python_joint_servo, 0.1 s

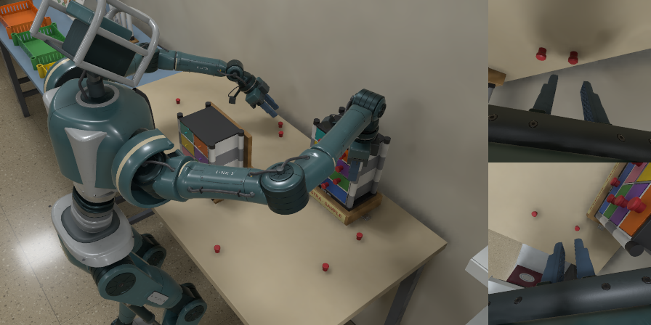R joints 120 61 -111 77 -77 99 65, 489 -435 257, 0 0 -100, 77 64 0, 16. L joints 78 27 -90 63 -89 37 -16, 680 88 73, 49 -48 -72, 73 68 4, 35. Torso joints 403. Base. Camera -294 -984 1088, 46 59 -66, 80 -61 2
right.servo_j([2.094, 1.065, -1.935, 1.347, -1.349, 1.726, 1.131])
right.gripper.move(0.016)
left.servo_j([1.359, 0.467, -1.575, 1.102, -1.547, 0.641, -0.272])
left.gripper.move(0.035)
torso.move(0.403)
base.move(0.000, 0.000, 0.000)

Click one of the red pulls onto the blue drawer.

right.gripper.move(0.017)
left.servo_j([1.319, 0.433, -1.553, 1.035, -1.524, 0.599, -0.279])
